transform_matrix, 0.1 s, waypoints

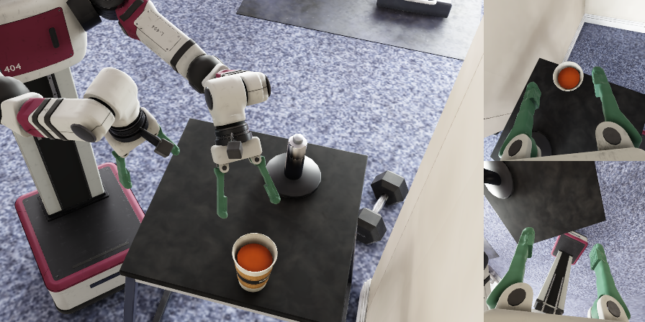R 518 102 1029, -1 20 -98, 13 -97 -20, 96. L 671 234 995, 69 -13 -71, -18 -98 0, 90. Camera 1188 -102 1857, -55 34 -77, 50 87 2
right matrix: 0.992 0.129 -0.005 0.518 0.127 -0.971 0.204 0.102 0.021 -0.203 -0.979 1.029; gripper: 0.096
left matrix: 0.701 -0.182 0.690 0.671 -0.129 -0.983 -0.128 0.234 0.702 0.001 -0.712 0.995; gripper: 0.090

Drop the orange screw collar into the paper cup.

done
